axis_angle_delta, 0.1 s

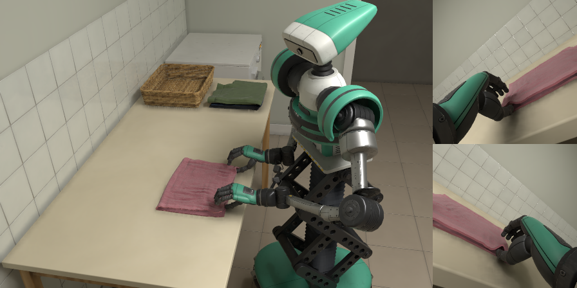R 308 -158 35, 65 -31 -70, 59 -37 72, 32, tips 15 23 125, 21 70 125, 4 70 125, -13 70 122, -27 72 109. L 416 48 35, 63 -35 -69, -62 30 -72, 32, tips 15 -24 125, 21 -70 126, 4 -70 125, -13 -71 121, -27 -73 109. Base. Camera 747 1272 1046, -21 -83 -52, -96 27 -4

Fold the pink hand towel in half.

right position: 0.0 0.0 0.0; rotation: -0.66 0.22 -0.71 0.1; gripper: 3.2; thumb: 0.0 0.0 0.0; index: 0.0 0.0 0.0; middle: 0.0 0.0 0.0; ring: 0.0 0.0 0.0; little: 0.0 -0.1 0.0
left position: -0.1 0.0 0.0; rotation: 0.24 0.97 -0.06 0.1; gripper: 3.2; thumb: 0.0 0.0 0.0; index: 0.0 0.0 0.0; middle: 0.1 0.0 0.0; ring: 0.0 0.0 0.0; little: 0.0 0.0 -0.1
base: 0.0 0.0 0.0
